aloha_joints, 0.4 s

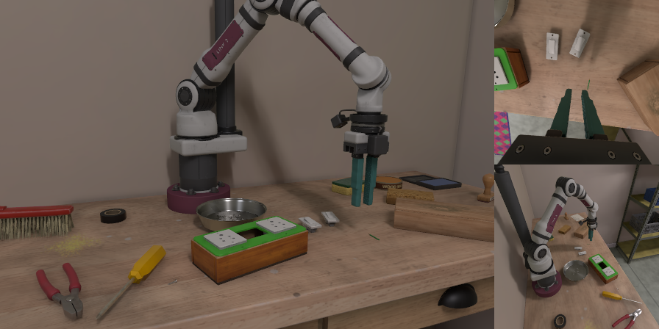R joints -29 40 94 -15 54 19, 380 213 967, 0 -1 -100, 7 100 -1, 19. Camera 898 -316 1185, -87 45 -20, 46 89 0
[-0.514, 0.691, 1.644, -0.260, 0.950, 0.336, 0.24]

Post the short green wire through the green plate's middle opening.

[-0.569, 0.847, 1.535, -0.229, 0.885, 0.450, 0.24]
